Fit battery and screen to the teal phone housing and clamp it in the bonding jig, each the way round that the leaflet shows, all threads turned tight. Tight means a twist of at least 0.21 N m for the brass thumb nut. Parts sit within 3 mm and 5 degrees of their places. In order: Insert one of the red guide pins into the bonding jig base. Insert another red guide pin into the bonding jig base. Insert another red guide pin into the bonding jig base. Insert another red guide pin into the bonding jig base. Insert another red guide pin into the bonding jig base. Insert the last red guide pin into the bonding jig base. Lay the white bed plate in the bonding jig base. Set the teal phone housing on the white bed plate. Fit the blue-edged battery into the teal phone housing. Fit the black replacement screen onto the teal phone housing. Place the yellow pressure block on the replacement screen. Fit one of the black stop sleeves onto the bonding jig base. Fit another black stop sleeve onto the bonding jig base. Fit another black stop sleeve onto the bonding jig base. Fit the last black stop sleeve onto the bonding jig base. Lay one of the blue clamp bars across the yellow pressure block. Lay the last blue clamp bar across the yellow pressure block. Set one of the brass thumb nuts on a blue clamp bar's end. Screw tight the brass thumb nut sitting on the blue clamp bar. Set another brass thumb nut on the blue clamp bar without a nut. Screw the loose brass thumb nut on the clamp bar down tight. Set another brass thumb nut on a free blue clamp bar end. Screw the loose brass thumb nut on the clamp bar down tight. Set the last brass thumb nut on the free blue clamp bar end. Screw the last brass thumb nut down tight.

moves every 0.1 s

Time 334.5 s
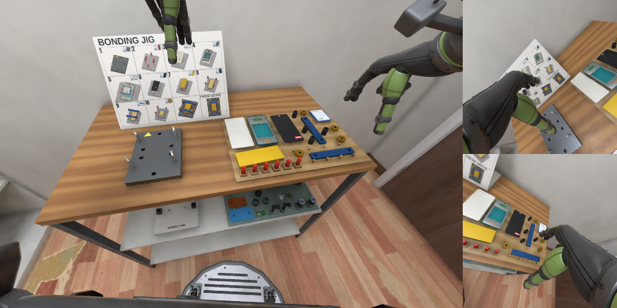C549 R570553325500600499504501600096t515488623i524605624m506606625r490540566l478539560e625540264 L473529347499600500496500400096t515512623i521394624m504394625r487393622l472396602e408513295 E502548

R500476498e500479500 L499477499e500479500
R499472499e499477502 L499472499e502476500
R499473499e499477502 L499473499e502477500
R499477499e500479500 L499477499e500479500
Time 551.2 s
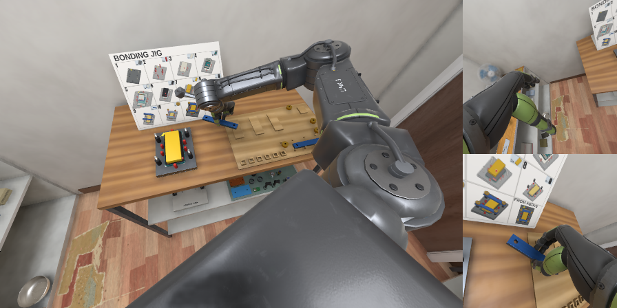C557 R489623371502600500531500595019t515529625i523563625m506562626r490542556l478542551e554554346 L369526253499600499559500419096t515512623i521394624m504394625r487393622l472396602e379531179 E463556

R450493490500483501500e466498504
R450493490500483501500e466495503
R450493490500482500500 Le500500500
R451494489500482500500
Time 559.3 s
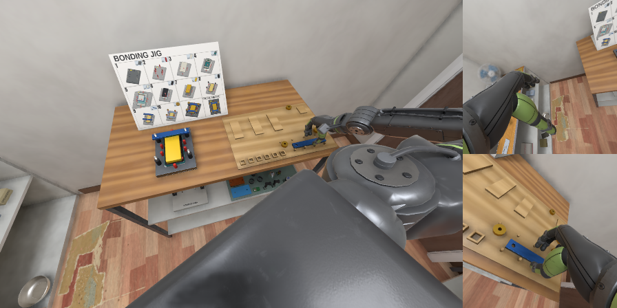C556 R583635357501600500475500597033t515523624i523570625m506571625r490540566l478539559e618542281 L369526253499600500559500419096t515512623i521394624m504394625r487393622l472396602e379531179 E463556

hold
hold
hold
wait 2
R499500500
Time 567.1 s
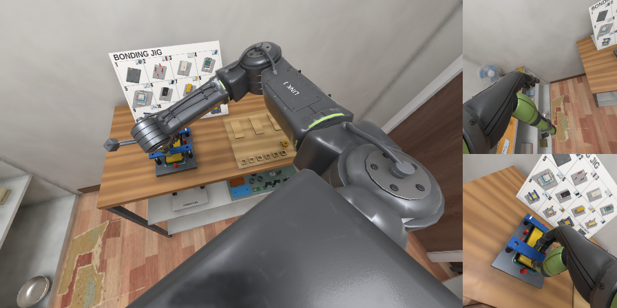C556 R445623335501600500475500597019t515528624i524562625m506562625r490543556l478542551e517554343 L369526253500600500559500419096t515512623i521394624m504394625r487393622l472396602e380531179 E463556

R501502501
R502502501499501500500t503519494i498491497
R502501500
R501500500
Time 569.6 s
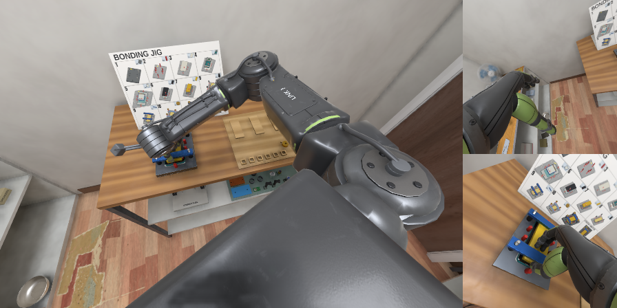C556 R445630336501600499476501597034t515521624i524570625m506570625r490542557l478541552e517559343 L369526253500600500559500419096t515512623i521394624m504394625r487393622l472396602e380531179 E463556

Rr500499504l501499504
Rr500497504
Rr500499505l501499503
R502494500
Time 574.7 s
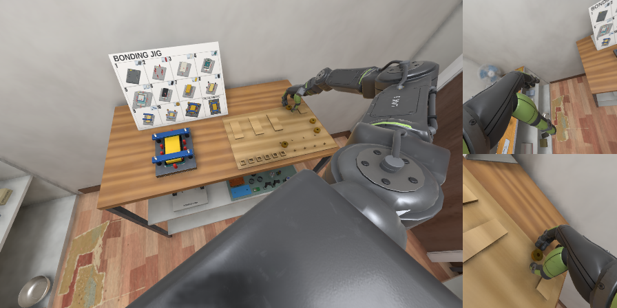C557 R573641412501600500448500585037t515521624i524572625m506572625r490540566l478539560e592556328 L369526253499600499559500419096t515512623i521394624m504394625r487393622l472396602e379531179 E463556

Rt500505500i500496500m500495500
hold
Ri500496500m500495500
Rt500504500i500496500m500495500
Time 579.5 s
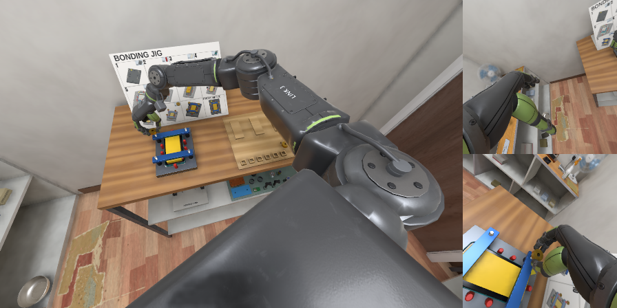C557 R425624359500600500403500475020t516528624i524563625m506564625r490543556l478542551e515557342 L369526253499600499559500419096t515512623i521394624m504394625r487393622l472396602e379531179 E463556

hold
hold
hold
hold
R503499500
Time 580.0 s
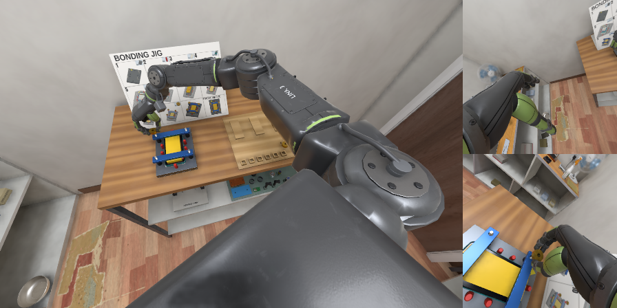C557 R425624359501600501403501475020t515528624i523563625m506564625r490543556l478542551e515557342 L369526253500600500559500419096t515512623i521394624m504394625r487393622l472396602e380531179 E463556

R504499501
hold
hold
hold
R501499499
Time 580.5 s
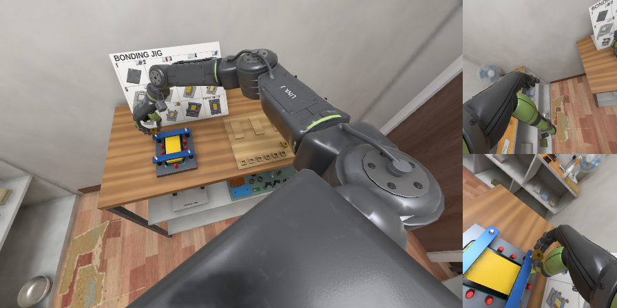C557 R425624359501600501403501475020t515528624i523563625m506564625r490543556l478542551e516557343 L369526253500600500559500419096t515512623i521394624m504394625r487393622l472396602e380531179 E463556

R500501498
R500503497
R501503498
R502502499
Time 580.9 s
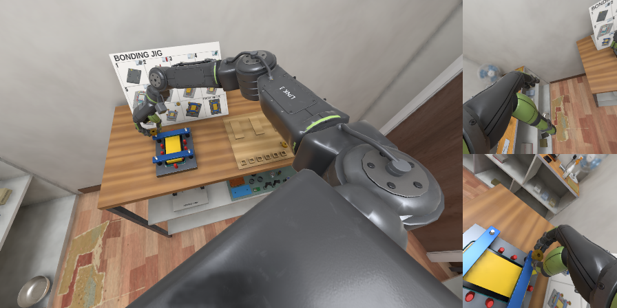C557 R425626359501600501403501475020t515528624i523563625m506564625r490543556l478542551e515558342 L369526253500600500559500419096t515512623i521394624m504394625r487393622l472396602e380531179 E463556

R502501500
R501501500e496499499
R501502500
R501502500
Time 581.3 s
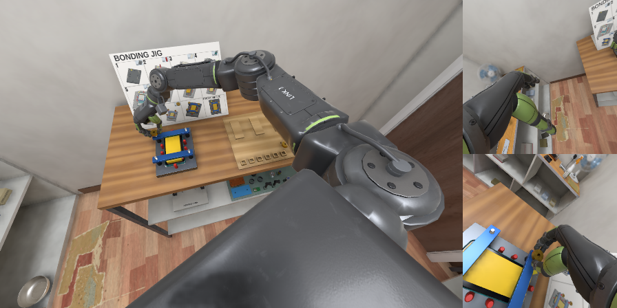C557 R425627359501600501403501475020t514528624i523563625m506564625r490543556l478542551e515558342 L369526253500600500559500419096t515512623i521394624m504394625r487393622l472396602e380531179 E463556

R502502499
R502501499
R501501499
hold
R501500499t502514496i500495499
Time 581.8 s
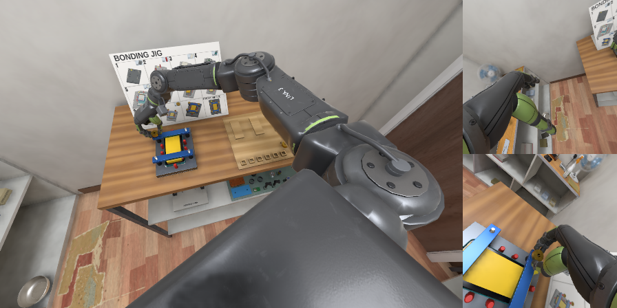C557 R425628359501600501403501475020t514528624i523562625m506563625r490543556l478542551e515558342 L369526253500600500559500419096t515512623i521394624m504394625r487393622l472396602e379531179 E463556

R501499499
hold
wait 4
R501499499500512500500e502488502
R501499499500525500500
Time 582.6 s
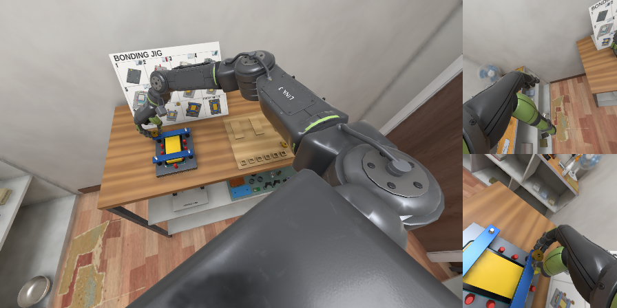C557 R425628359501600501402501482020t514527624i524562625m506563625r490543556l478542551e515556342 L369526253500600499559500419096t515512623i521394624m504394625r487393622l472396602e379531179 E463556

R501499499500530500500
R501499499500528500500
R501499499500525501500e483462491
R502500499501522501500
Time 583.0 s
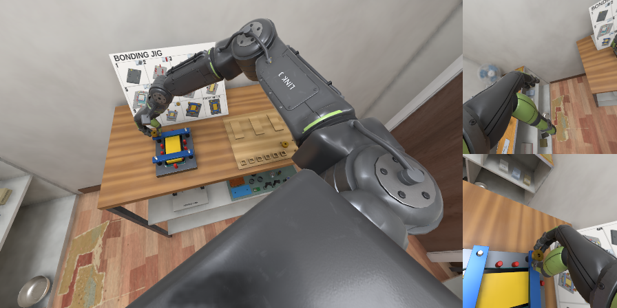C557 R425628359501600500402500522020t514527624i524562625m506563625r490543556l478542551e513542341 L369526253500600499559500419096t515512623i521394624m504394625r487393622l472396602e379531179 E463556

R502499500501521500500e476467483
R502499500500521499500t504514497e479481486
R502500499500525500500e488495493
R502500499500532501500e498509501
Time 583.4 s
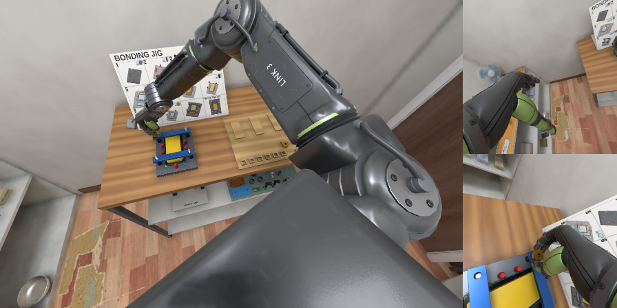C556 R425627359501600501415501553020t515528624i524563625m506564625r490543556l478542551e505532336 L369527253500600500559500419096t515512623i521394624m504394625r487393622l472396602e380531179 E463556

R502499499500537501500e499520504
R502499499500529501500e497520503
R501499499501514500500
hold
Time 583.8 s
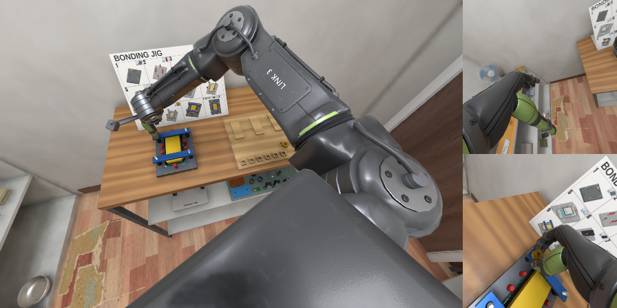C557 R425628359500600501441499581020t516529624i524563625m506564626r490543556l478542551e505538337 L369526253500600500559500419096t515512623i521394624m504394625r487393622l472396602e380531179 E463556

hold
Rt501512497
Rt500506498i499497499m500496498
Rt500499500i500501500m500501500
Rt500498500i500503500m500502500
Rt500496500i500504500m500504500
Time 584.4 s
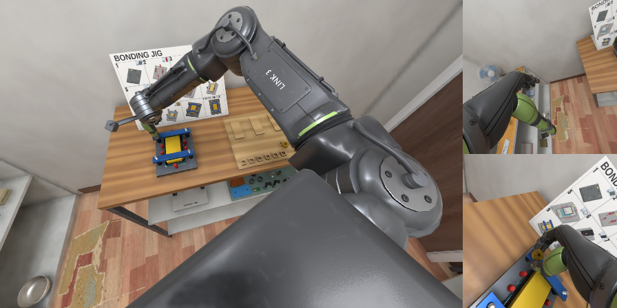C557 R425628359501600501441499581023t515527624i524565625m506566626r490543556l478542551e504538337 L369527253500600500559500419096t515512623i521394624m504394625r487393622l472396602e380531179 E463556

Rt500491500i500510500m500510500r500498502l500499502
Rt500492500m500510499r500499504l500499503
Rt500495500i500506500m500506500r500498507l501498506
Rl500499504
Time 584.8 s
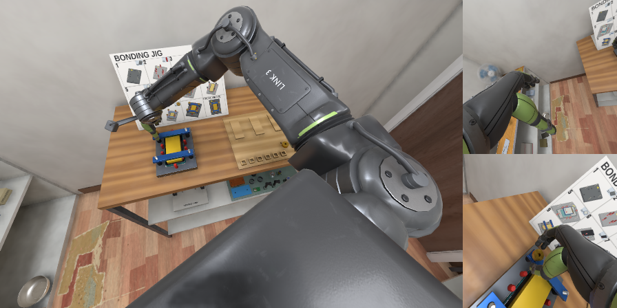C556 R425628359501600501441500581041t515519624i524574625m506576625r490541561l478540555e504538337 L369527253500600500559500419096t515512623i521394624m504394625r487393622l472396602e380531179 E463556

Rm500499500r500499503
Rr500500502l500500502
R499499491499500500500r500500502e500506501
R495499478e499511501
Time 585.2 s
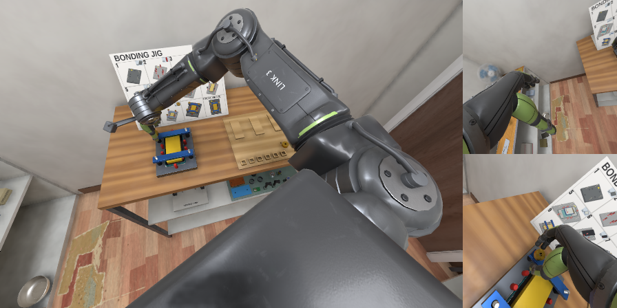C556 R424628356501600500441500581041t515519624i524574625m506575625r490541564l478540557e505539337 L369527253500600500559500419096t515512623i521394624m504394625r487393622l472396602e380531179 E463556

R501500482r500500502l500500502e506516505
R515499499
R526499514m500495499
R531500520m499490499r500499501l501499501
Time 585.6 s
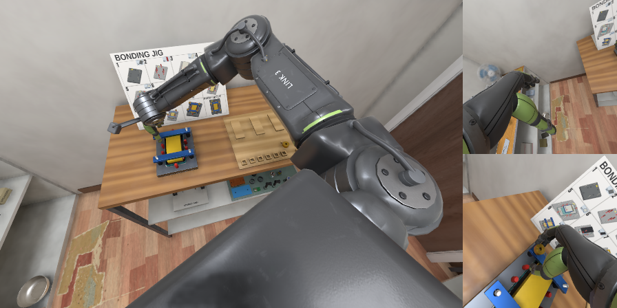C556 R430627357500600500441500581046t515519624i526581626m506579626r490541565l478540559e511542341 L370526253500600500559500419096t515512623i521394624m504394625r487393622l472396602e380531179 E463556

R516501523i498496500m499489498
R491500526i497491499m500497499
R469499512m500501500e471508488
R461499489i500499500e465513485
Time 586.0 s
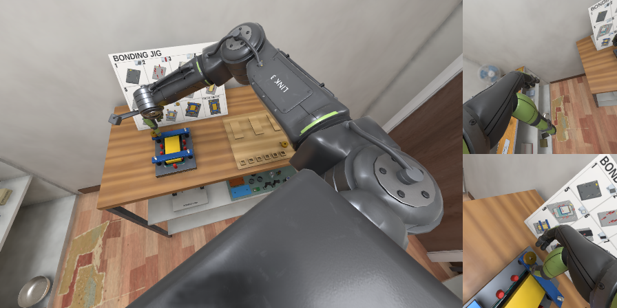C557 R425628364501600500441501581039t515519624i523573625m506572625r490540566l479539560e507545340 L369526253499600499559500419096t515512623i521394624m504394625r487393622l472396602e379531179 E463556

R476499472i501501500e480510491
R500498464t508509500m500501500e499502500
R522499478t502504500i500501500e514494507
R529499500
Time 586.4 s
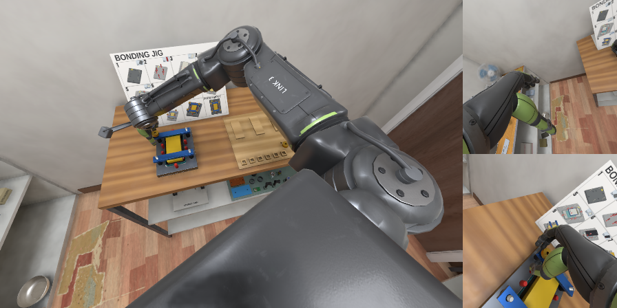C556 R424628353500600500441500581042t516519624i524574625m507578626r490540566l479539560e507546339 L369527253500600500559500419096t515512623i521394624m504394625r487393622l472396602e380531179 E463556

R529498516
R531501523m498492499
R516501523i499496500m498489498
R491500525i498491500m500497500
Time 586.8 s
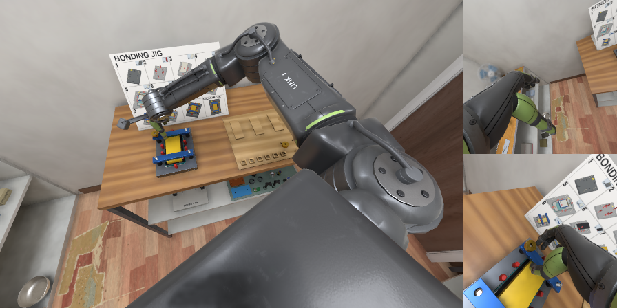C557 R432628360501600500441500581041t515519624i524576625m506574625r490540566l479539560e515546342 L370527253500600499559500419096t515512623i521394624m504394625r487393622l472396602e380531179 E463556

R469498512i500497500e469508488
R461499489i500499500m500502500e462505483
R477500472i500501500e478506490
R500498463t509508500m500501500e501505501
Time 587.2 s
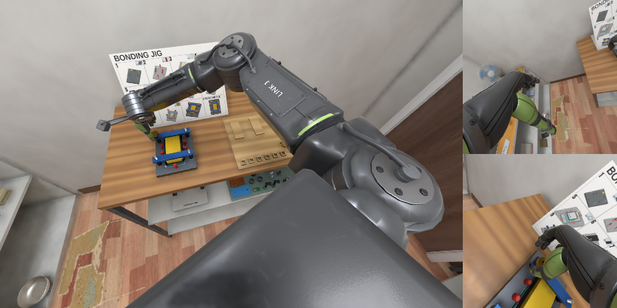C556 R420628357501600500441501581042t514518624i524574626m506574625r490540566l479539560e504548338 L369527253500600500559500419096t515512623i521394624m504394625r487393622l472396602e380531179 E463556

R521500478t503504500
R528498501t500501500
R529499516
R531500521m498492499
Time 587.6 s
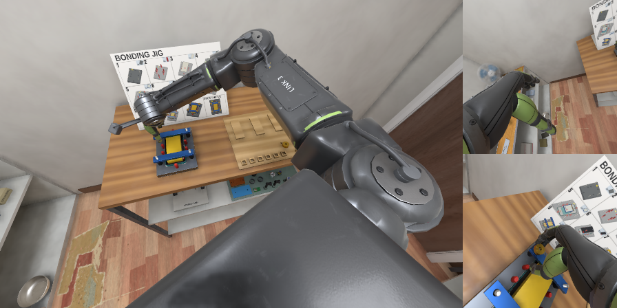C557 R430628357500600501441500581046t515520624i525581626m507579626r490540566l479539560e514548342 L370527253500600499559500419096t515512623i521394624m504394625r487393622l472396602e380531179 E463556

R515501522m499490498
R490500525i498491499m500497499e485504495
R469499513m500500499
R461498490i500499500m500501500
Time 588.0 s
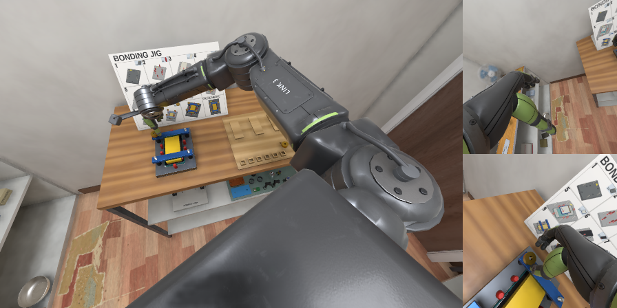C557 R425628364501600500441500581039t514519624i523573625m506573625r490540566l479539560e509549341 L369526253499600500559500419096t515512623i521394624m504394625r487393622l472396602e379531179 E463556

R477499471i500501500
R500498463t510508500e496493498
R521499479e513490506
R528499500t501501500
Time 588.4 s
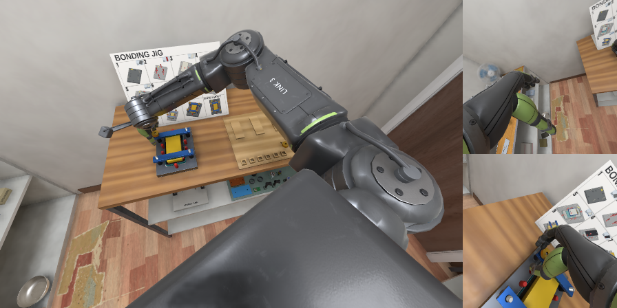C556 R424628353500600501441500581042t516520624i523574625m508578626r490540566l479539560e508548340 L369526253500600500559500419096t515512623i521394624m504394625r487393622l472396602e380531180 E463556

R529499515
R531501521
R516501523m498490499
R491500525i498491500m499497500
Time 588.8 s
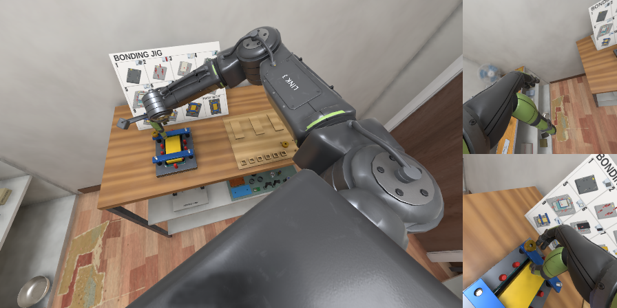C557 R431628362501600500441500581040t515519624i524575625m506573625r490540566l479539560e516548343 L369526253499600499559500419096t515512623i521394624m504394625r487393622l472396602e379531179 E463556

R469499512i500497500m500500501e469507488
R461500489i500499500m501501500e462507484
R476499472e477502489
R500498464t508508500i500501500e496493498
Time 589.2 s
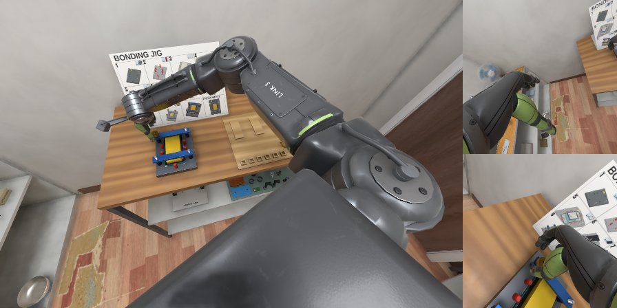C556 R420628357501600500441500581041t514518624i523574625m507574625r490540566l479539560e505550338 L369527253500600500559500419096t515512623i521394624m504394625r487393622l472396602e380531179 E463556

R521499479e512492506
R529498500
R529499515
R531501522
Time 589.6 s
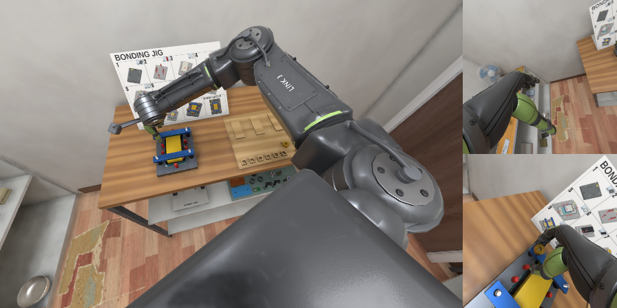C557 R429627357500600500441500581046t515519624i525581626m507579626r490540566l479539560e513547342 L370526253500600499559500419096t515512623i521394624m504394625r487393622l472396602e380531179 E463556

R516501523m498490498
R491500525i498491499m499497499e487506496
R469499512t499500500i500497500e469507488
R461499490i500499500m500501500e462508484
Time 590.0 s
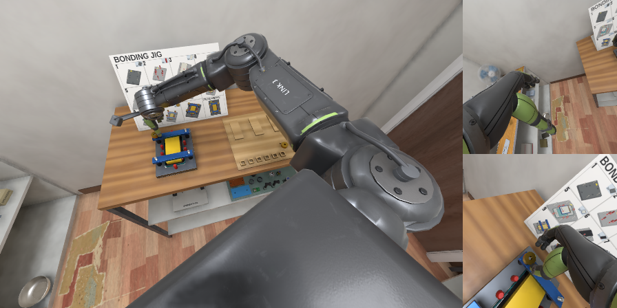C557 R425629364501600500441500581039t515519624i523573625m506573625r490540566l479539560e509550341 L369527253499600500559500419096t515512623i521394624m504394625r487393622l472396602e379532178 E463556

R479500480i500501500e478503490
R506498484t509508501
R522499496
Rt501501500
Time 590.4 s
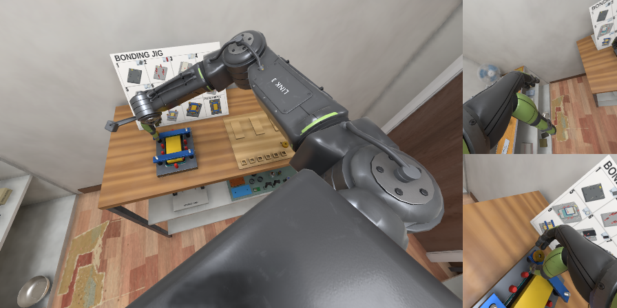C556 R425628359501600500441500581039t515520625i523574625m506574625r490540566l479539560e509548340 L369527253500600500559500419096t515512623i521394624m504394625r487393622l472396602e380531179 E463556

R505499500
hold
hold
hold
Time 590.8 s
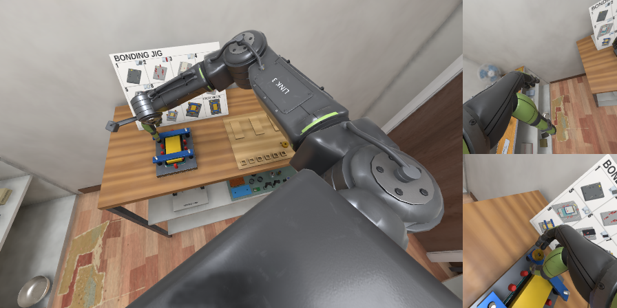C556 R425629359501600500441500581040t515519624i523574625m506574625r490540566l479539560e509548340 L369527253500600500559500419096t515512623i521394624m504394625r487393622l472396602e380531179 E463556

R497498486
R495498476
R505498487500499500500
R520499507500498500500
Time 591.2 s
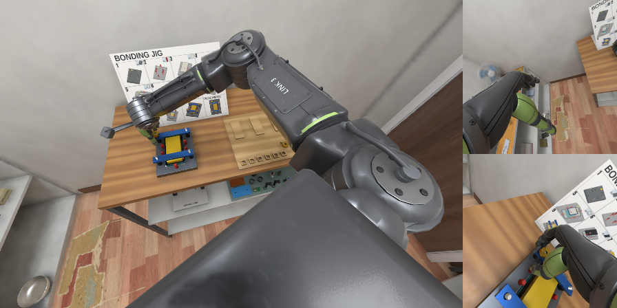C556 R425628353500600500440500580044t515519624i523574625m507581626r490540566l479539560e509548340 L369527253500600500559500419096t515512623i521394624m504394625r487393622l472396602e380531179 E463556

R529500518500497500500m499494499e525496510
R527501522500497500500m498489499e522496508
R506501525500498499500i499494500m499490499e502500500
R480499523500497500500i499492499m500498500
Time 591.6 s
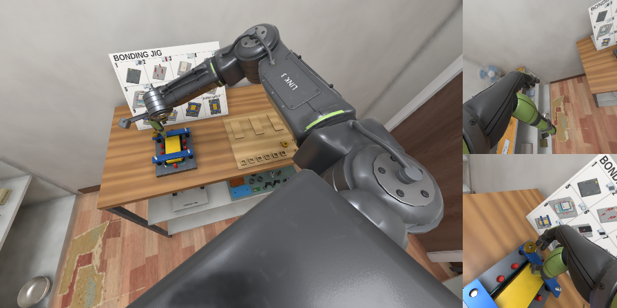C557 R429628363501600500437500577039t515519624i524575626m506571625r490540566l479539560e515546343 L369525253499600499559500419096t515512623i521394624m504394625r487393622l472396602e379530179 E463556

R464498502500497500500i500498500m500502500
R466498479500497500500
R488499466500497500500t505503500i500501500e490498495
R513499468500497501500t507509500e508492504
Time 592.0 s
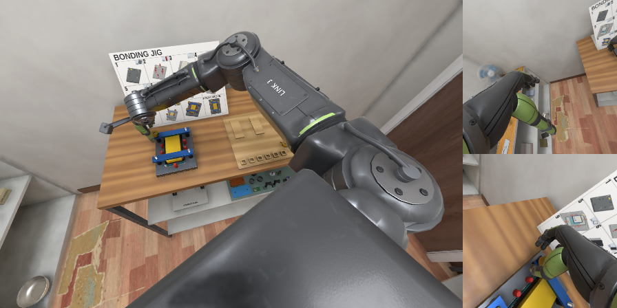C557 R420628356502600500433501575042t514517624i524574625m506574625r490540566l479539560e506548339 L369526253500600499559500419096t515512623i521394624m504394625r487393622l472396602e380531179 E463556

R527499489500497501500t502502500e521490509
R529500510500497500500
R528499523500497500500t499500500
R524500526500498499500m498490498
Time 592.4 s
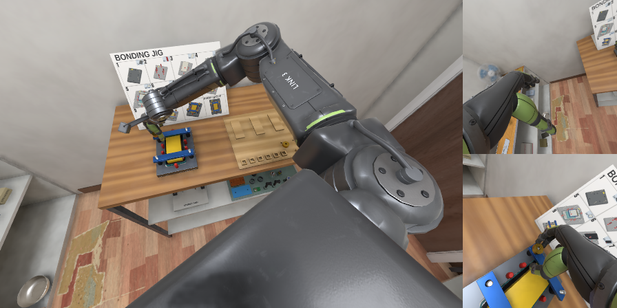C556 R431628358500600500429500570045t515520624i526582626m506577626r490540566l479539560e516546343 L370526253500600499559500419096t515512623i521394624m504394625r487393622l472396602e380531179 E463556

R503501525500498499500i498494500m500492499
R477499519500497500500i498492500m500498500
R464499497500497500500i500498500m500501500e465506487
R468499475500497500500
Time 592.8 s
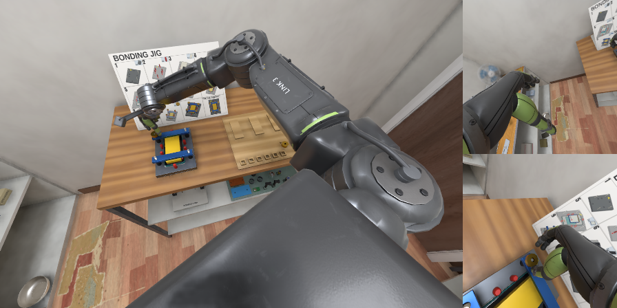C557 R421629362502600500426501568045t507513624i523573625m506574625r490540566l479539560e510548341 L369526253499600499559500419096t515512623i521394624m504394625r487393622l472396602e379531179 E463556

R492498465500497501500t505502500i500501500
R516498469500497501500t509509500i500501500
R528499492500497500500t502502500
R527499513500497500500e522496508
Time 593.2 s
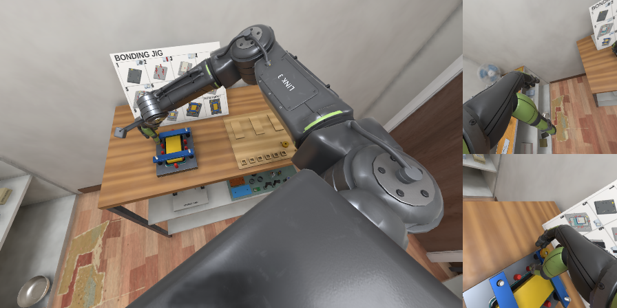C556 R425628353501600500423500564041t516520624i524574625m507577625r490540566l479539560e513546342 L369526253500600500559500419096t515512623i521394624m504394625r487393622l472396602e380531180 E463556

R525500525500497500500e520497507
R521501528500498500500m499491499e514499505
R500501525500498499500m500492499e494502498
R475500516500497499500i498493499m500498500
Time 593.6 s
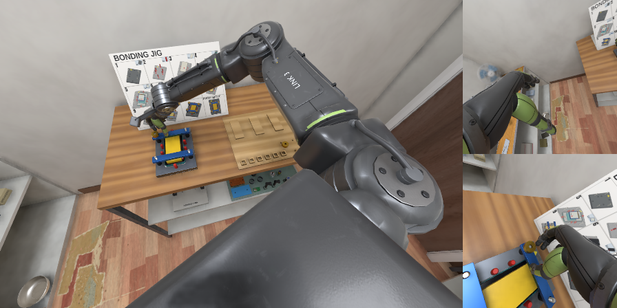C557 R428628364501600500420501560040t515519624i524575625m506573625r490540566l479539560e517546343 L369526253499600499559500419096t515512623i521394624m504394625r487393622l472396602e379531179 E463556

R464498493500497500500i500498500
R472499472500497500500m500501500
R496498464500497501500i500501500m500501500
R519499471501497501500t507509500e517490506
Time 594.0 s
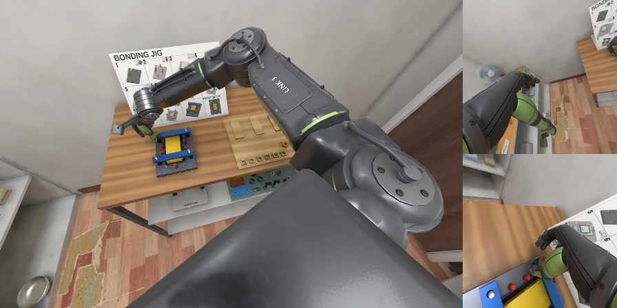C556 R422629354501600500417501556041t514518624i524574625m506574625r490540566l479539560e510547340 L369527253500600500559500419096t515512623i521394624m504394625r487393622l472396602e380531179 E463556

R530499495500497501500t502503500e523492509
R525499516499497501500t500501500e521495507
R521500528500498500500
R518501532501498499500m498492498
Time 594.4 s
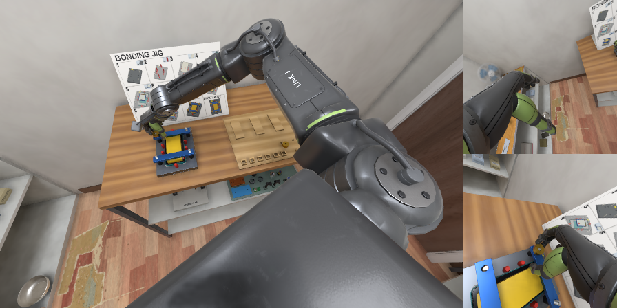C556 R429628357500600500415500552045t515520624i525578625m507581626r490540566l479539560e518545344 L369527253500600500559500419096t515512623i521394624m504394625r487393622l472396602e380531180 E463556

R498500527500498499500i499496500m499491498
R474499514500498500500i499493500m500497500
R466498489500497500500i500498500m500500501
R475499468500497500500e476497490
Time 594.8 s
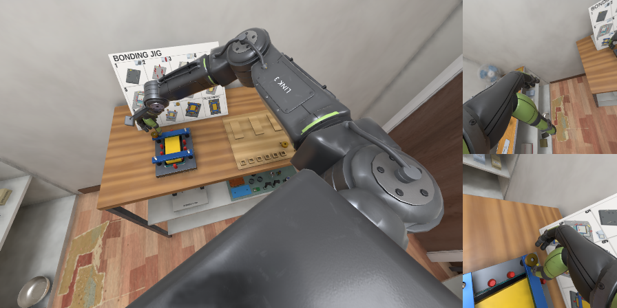C557 R422629363501600500413501549041t511517624i524574625m506573625r490540566l479539560e511548341 L369526253499600499559500419096t515512623i521394624m504394625r487393622l472396602e379531179 E463556

R500498463500497501500i500501500m500501500e498490499
R521497472501497501500t509508500e517488506
R530499498500497500500t502502500
R523499518499497500500
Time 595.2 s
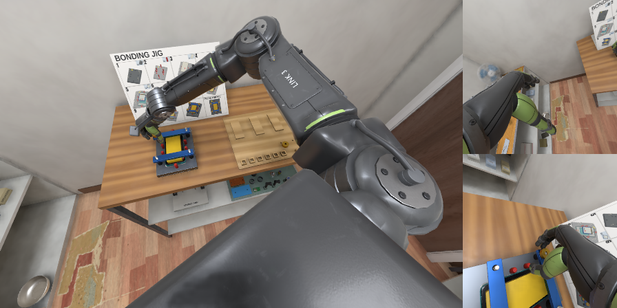C556 R427628353500600500410500544041t516520624i524574625m507576626r490540566l479539560e516543343 L369527253500600500559500419096t515512623i521394624m504394625r487393622l472396602e380531179 E463556

R518500530500497500500
R514501533500498499500m498492499
R494501524500498499500m499493499
R472499509500497500500i499494500m500498500
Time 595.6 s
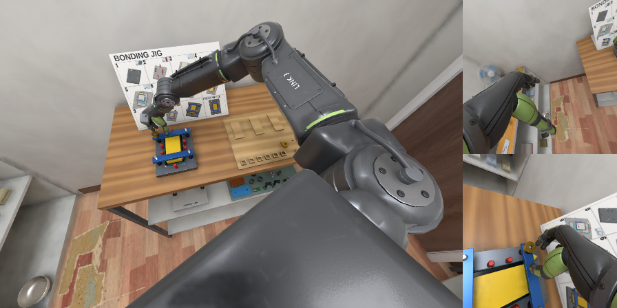C557 R427629364501600500408501539040t515519625i524575626m506573625r490540566l479539560e517546343 L369526253499600499559500419096t515512623i521394624m504394625r487393622l472396602e379531179 E463556

R468498484500497500500i500498500m500501500e469505489
R479499468501497500500e480493491
R500498477500497501500m500501500e499492499
R517497498500497501500t507509500i500501500
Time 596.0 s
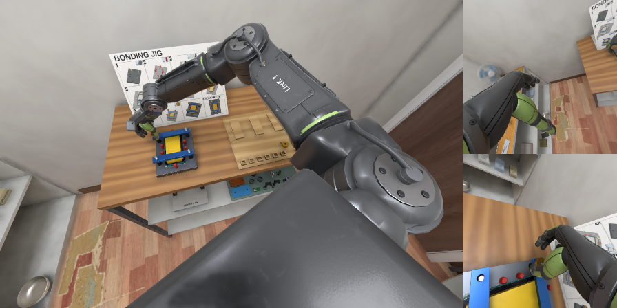C556 R422629357501600500406501535041t515518625i524574626m506574625r490540566l479539560e511545341 L369527253500600500559500419096t515512623i521394624m504394625r487393622l472396602e380531179 E463556

R520499508t502503500
R510499504t500501500
hold
hold
